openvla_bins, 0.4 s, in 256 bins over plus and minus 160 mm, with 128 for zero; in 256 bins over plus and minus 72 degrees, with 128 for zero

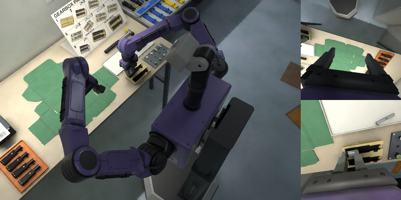R -115 -159 1496, 0 51 86, 66 -65 38, 24. L -259 -4 1104, 0 50 86, -57 71 -41, 94. Base. Camera 1260, 0 -50 -86

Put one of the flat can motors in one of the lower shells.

128 131 133 128 128 128 58 128 128 128 128 128 128 255 128 128 128
